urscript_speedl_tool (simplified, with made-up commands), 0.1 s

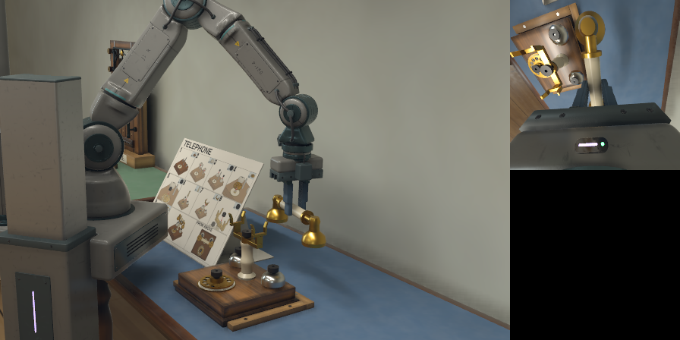R 99 402 1346, 0 100 0, 92 0 40, 23. Base. Camera 606, 0 23 97, 100 -2 0

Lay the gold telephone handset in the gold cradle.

speedl(in_tool([0.042, -0.163, -0.172, -0.02, -0.02, -0.28]), a=5)
rq_move(254)
set_base([0.000, 0.000, 0.00])
